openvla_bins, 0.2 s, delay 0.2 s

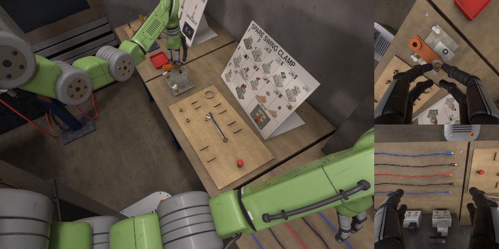R 305 178 493, 13 54 83, -46 -71 53, 126, tips 18 -74 147, 18 74 147, -18 74 147, -18 -74 147. L -37 -302 1013, 13 54 83, 39 -80 46, 17, tips 19 17 147, 18 -16 146, -18 -14 145, -18 13 145. Base. Camera 817, -14 -54 -83

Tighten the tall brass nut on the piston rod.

128 128 128 128 128 128 255 128 128 128 128 128 128 128 128 128 128 128 128 126 123 132 115 79 53 34 128 128 128 128 128 128 128 128 128 128 128 128 128 128 128
